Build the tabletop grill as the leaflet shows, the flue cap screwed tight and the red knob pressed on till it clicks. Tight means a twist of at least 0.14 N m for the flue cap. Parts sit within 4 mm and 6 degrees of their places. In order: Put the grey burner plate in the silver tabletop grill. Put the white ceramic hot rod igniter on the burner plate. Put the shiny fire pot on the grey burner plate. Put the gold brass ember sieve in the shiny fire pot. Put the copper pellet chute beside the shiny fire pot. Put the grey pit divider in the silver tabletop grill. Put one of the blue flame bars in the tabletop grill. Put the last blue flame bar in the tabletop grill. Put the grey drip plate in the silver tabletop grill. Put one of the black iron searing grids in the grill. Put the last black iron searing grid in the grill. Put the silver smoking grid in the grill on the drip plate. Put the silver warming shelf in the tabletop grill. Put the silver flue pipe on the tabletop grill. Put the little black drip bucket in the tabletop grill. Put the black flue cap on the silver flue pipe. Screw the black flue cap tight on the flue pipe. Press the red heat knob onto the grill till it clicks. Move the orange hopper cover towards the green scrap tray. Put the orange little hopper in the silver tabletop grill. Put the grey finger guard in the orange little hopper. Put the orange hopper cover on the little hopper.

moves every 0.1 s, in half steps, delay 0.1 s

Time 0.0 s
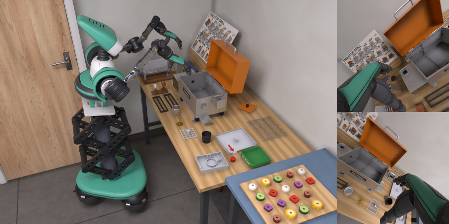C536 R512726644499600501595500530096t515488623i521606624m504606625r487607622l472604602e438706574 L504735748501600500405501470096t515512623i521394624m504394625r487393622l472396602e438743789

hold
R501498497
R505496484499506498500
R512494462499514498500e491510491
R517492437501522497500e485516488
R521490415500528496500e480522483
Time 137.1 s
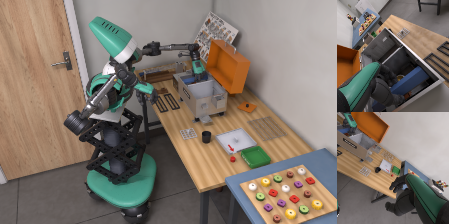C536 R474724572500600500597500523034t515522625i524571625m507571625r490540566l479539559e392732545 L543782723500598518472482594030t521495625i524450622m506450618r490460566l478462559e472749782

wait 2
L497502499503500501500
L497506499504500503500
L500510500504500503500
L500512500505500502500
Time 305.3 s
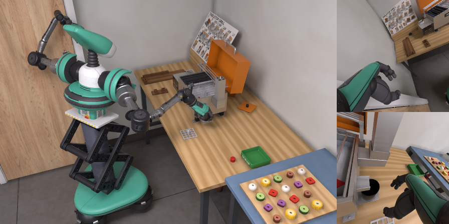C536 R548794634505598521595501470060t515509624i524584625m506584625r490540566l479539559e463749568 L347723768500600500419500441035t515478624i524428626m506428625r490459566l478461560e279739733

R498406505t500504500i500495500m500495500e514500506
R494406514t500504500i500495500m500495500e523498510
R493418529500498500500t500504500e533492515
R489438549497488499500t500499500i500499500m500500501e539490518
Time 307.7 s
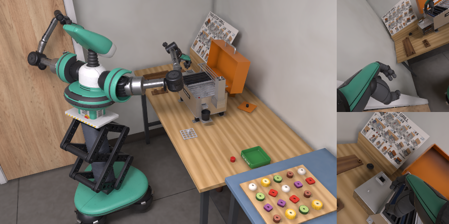C536 R519765740498600506577498563042t515519624i524576625m506576625r490540566l479539559e507729638 L347723768500600500419500441035t515478624i524428626m506428625r490459566l478461560e279739733

R474498609499472498500
R471498608497472499500
R473500607496472497500e471492599
R474500604498472496500e464492596
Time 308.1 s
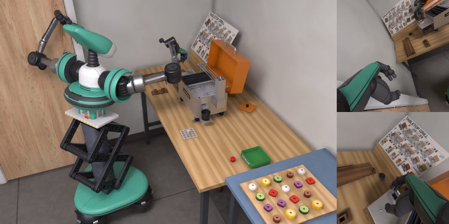C536 R512765763498600503562499578042t515519625i524576625m506576625r490540566l479539559e503728659 L347723768500600500419500441035t515478624i524428626m506428625r490459566l478461560e279739733

R476504601498472496500
R479518588498472496500
R482534573499474498500
R488554554501484497500
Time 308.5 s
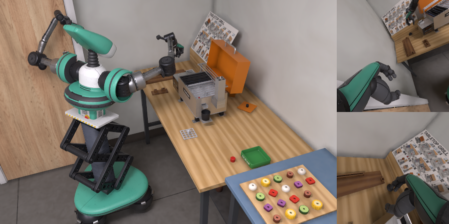C536 R508767781500600500547500588042t515519625i524576625m506576625r490540566l479539559e496728674 L347723768500600500419500441035t515478624i524428626m506428625r490459566l478461560e279739733

R494570539
R500590521
R502598508e498538505
R503586501
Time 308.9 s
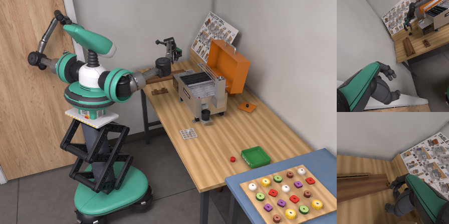C536 R505781790500600499541500591042t515519625i524576625m506576625r490540566l479539559e490735682 L347723768500600500419500441035t515478624i524428626m506428625r490459566l478461560e279739733

R502562499
R502534499
hold
hold
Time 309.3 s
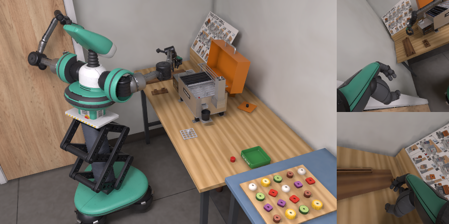C536 R506795790501600500541500591042t515519625i524576625m506576625r490540566l479539559e490741682 L347723768500600500419500441035t515478624i524428626m506428625r490459566l478461560e279739733

hold
R499500498 B502499500
B507495500
B515488500
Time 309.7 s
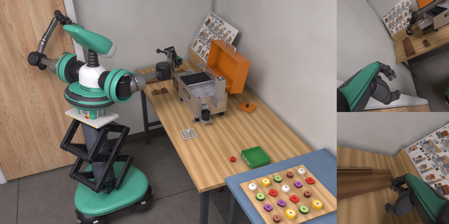C536 R506795790501600500541499591042t515519625i524576625m506576625r490540566l479539559e492741682 L348723768500600500419501441035t515478624i524428626m506428625r490459566l478461560e281739733

B523482499
B530478499
B534475499
R501500502 B536473499
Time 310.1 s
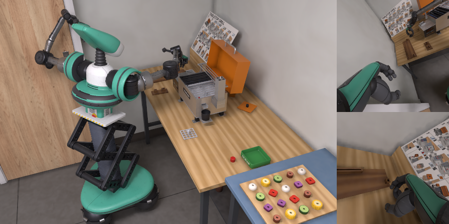C536 R521795795501600500541500591042t515519625i524576625m506576625r490540566l479539559e506741687 L363723773500600500419500441035t515478624i524428626m506428625r490459566l478461560e294739738

B536474499
B533476499
B528479499
B522483500
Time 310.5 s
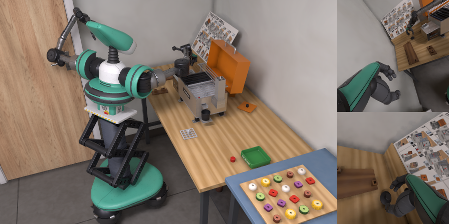C536 R536796800500600500541500591042t515519625i524576625m506576625r490540566l479539559e518741691 L378723778500600500419500441035t515478624i524428626m506428625r490459566l478461560e307739743

B515489500
hold
hold
hold
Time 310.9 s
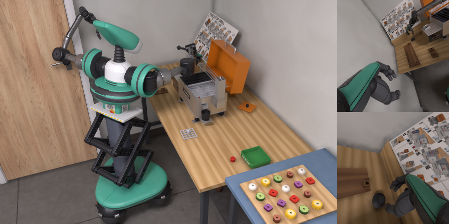C536 R542796802500600500541500591042t515519625i524576625m506576625r490540566l479539559e526741694 L384723781500600500419500441035t515478624i524428626m506428625r490459566l478461560e315739746

hold
hold
hold
hold
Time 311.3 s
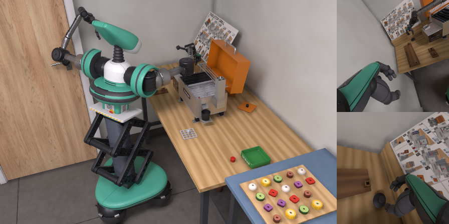C536 R542795802501600500541500591042t515519625i524576625m506576625r490540566l479539559e526741694 L384723780500600500419500441035t515478624i524428626m506428625r490459566l478461560e315739746

hold
R496520505
R495540507
R497536506
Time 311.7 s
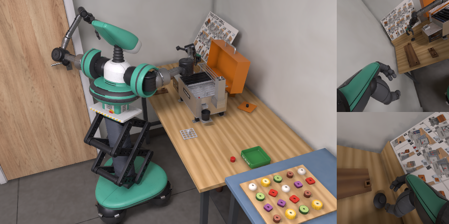C536 R541798802501600500541500591042t515519625i524576625m506576625r490540566l479539559e526742694 L383722780500600500419500441035t515478624i524428626m506428625r490459566l478461560e315739746

R502510504500502500500
R500500500
hold
hold
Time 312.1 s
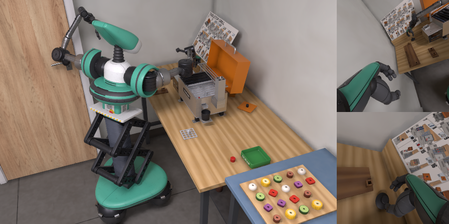C536 R541801803500600500542500591042t515519625i524576625m506576625r490540566l479539559e524744695 L383723780500600500419500441035t515478624i524428626m506428625r490459566l478461560e315739746

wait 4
R502498499
hold
hold
hold
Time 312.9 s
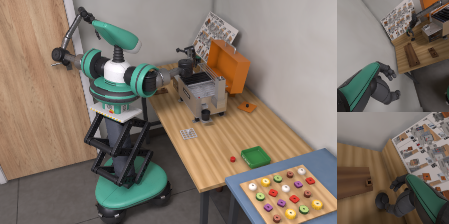C536 R541801803500600500542500591042t515519625i524576625m506576625r490540566l479539559e524744695 L383723780500600500419500441035t515478624i524428626m506428625r490459566l478461560e315739746

R504522500500498500500
R507542501
R505548502
R503538501501500502500
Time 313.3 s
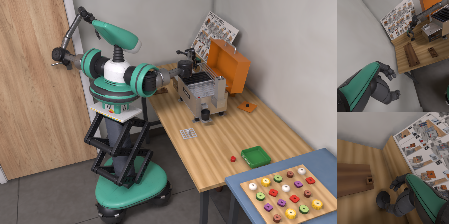C536 R542808803500600500541500591042t515519625i524576625m506576625r490540566l479539559e523747696 L383723780500600500419500441035t515478624i524428626m506428625r490459566l478461560e315739746

R500534500
R500530500500500500500
R500518500
hold
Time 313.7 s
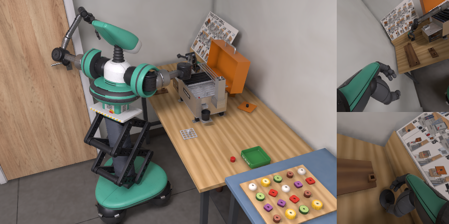C536 R542813803500600500541500591042t515519625i524576625m506576625r490540566l479539559e522750697 L383723780500600500419500441035t515478624i524428626m506428625r490459566l478461560e315739746

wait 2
Rt500505500i500495500m500495500
R500500500
Rt500505500i500495500m500495500
Rt500505500i500495500m500495500
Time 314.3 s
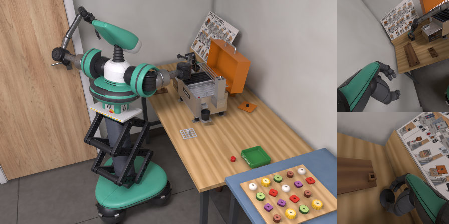C536 R542814803500600500541500591035t515522625i524572625m506572625r490540566l479539559e522750697 L383723780500600500419500441035t515478624i524428626m506428625r490459566l478461560e315739746

Rt500504500i500495500m500495500
Rt500504500i500495500m500495500
Rt500505500i500495500m500495500
Rt500505500i500495500m500495500
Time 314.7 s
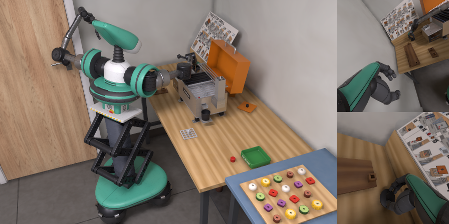C536 R542814803500600500541500591024t515527625i524566626m506566625r490540566l479539559e521750697 L383723780500600500419500441035t515478624i524428626m506428625r490459566l478461560e315739746

Rt500500499i500494500m500498500
Rt500506498i499498499m500498499r500500499
Rt501515496i499495498m500495498r500500497l500500498
Rt502522494i499493497m500493497
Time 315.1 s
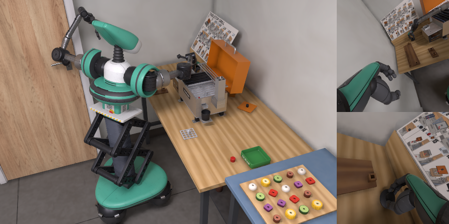C536 R542814803500600500541500591022t515526625i524562626m506564625r490540566l479539559e521750697 L383723780500600500419500441035t515478624i524428626m506428625r490459566l478461560e315739746

Rt502516496i499493498m500494497r500500497l501500497
Rm500492497r500500497
R500492500i498492498r500500497l501501498
R500478500r500500497l501501498
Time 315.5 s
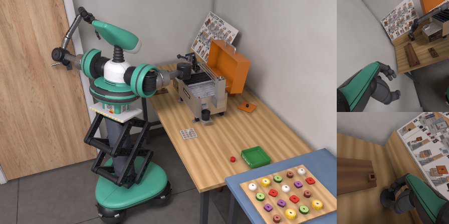C536 R542814803500600500541500591020t515529624i524563625m507564625r490540562l479539556e522750697 L383723780500600500419500441035t515478624i524428626m506428625r490459566l478461560e315739746

R500472500
Rr500500497l500500498
R499494498
Rr500501497l500500498
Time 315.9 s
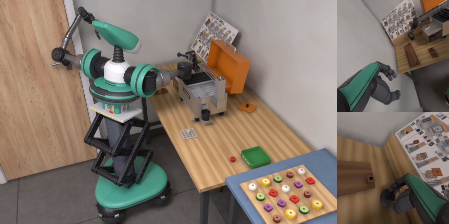C536 R542810803500600500541500591020t515529624i524563626m507564625r490540559l479540554e522749697 L383723780500600500419500441035t515478624i524428626m506428625r490459566l478461560e315739746

hold
R499488498
R500468496r499501499l500501499e510478493
R501442484
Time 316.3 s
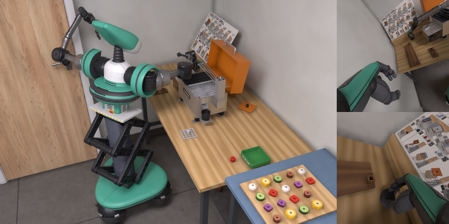C536 R542808803500600500541500591020t515529624i524563626m507564625r491541557l479540552e523747696 L383723780500600500419500441035t515478624i524428626m506428625r490459566l478461560e315739746

R500422466500498500500
R500414448500494500500t501516495i499492497m499492497r500502499l500501499
R500414436501492502500t501518494i499491497m499491496
R500416428501492502500t501521494i499490497m499490496
